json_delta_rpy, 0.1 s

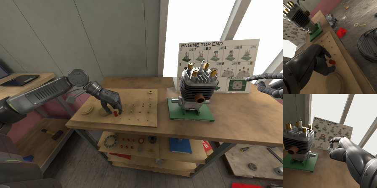R 528 -191 179, 29 48 -82, 92 9 38, 0, tips 33 78 94, 29 110 121, 5 40 64, -10 38 59, -22 37 55. L 383 318 39, 0 0 -100, -32 95 0, 19, tips 15 -23 124, 16 -70 125, 6 -43 74, -10 -41 65, -21 -39 60. Base. Head 25 30. Camera 167 39 410, 68 36 -64, 41 -91 -8

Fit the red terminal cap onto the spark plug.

{"left": {"grip": 0.19, "index": {"index_x": 0.1, "index_y": 1.5, "index_z": 0.0}}}
